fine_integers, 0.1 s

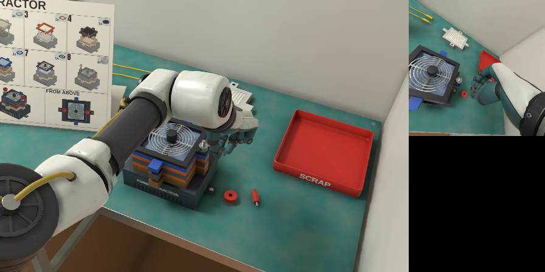R 437 -567 152, 0 0 -100, 98 -20 0, 8, tips 16 35 124, 24 59 125, 5 57 125, -10 43 56, -22 42 51. Base. Camera -125 -735 733, 68 25 -69, 39 -92 6
43711,-56665,15190,-24327,-19853,-22,797,1564,3464,12371,2425,5855,12504,547,5667,12511,-1006,4295,5595,-2181,4156,5132,0,0,0

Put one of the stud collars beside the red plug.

41699,-60129,10807,-24370,-19868,-18,0,1641,4627,12014,2316,5317,12311,541,5058,12245,-1019,4324,5571,-2111,4071,5212,-4,-14,0
